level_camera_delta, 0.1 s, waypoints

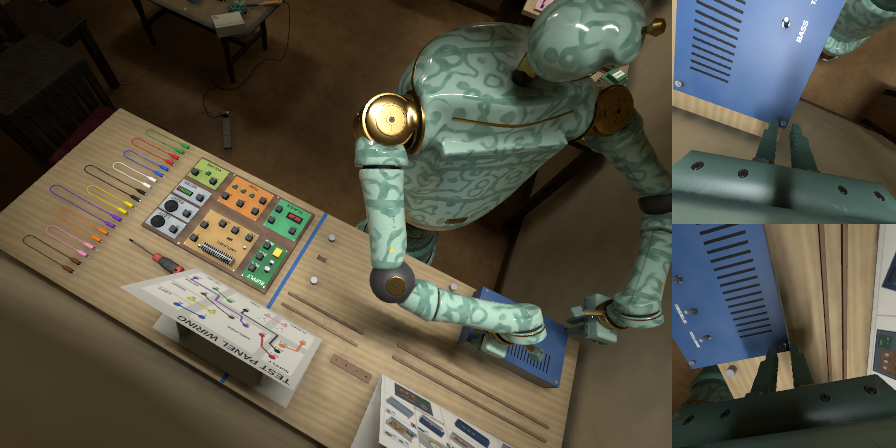R 463 923 144, 0 100 0, -43 1 -90, 18. L 738 922 180, 0 100 0, 30 0 95, 18. Base. Camera 1034, 9 89 44, 100 -10 0

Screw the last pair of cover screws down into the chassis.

R501499501499502500500 L500500501500500500500 B500500500
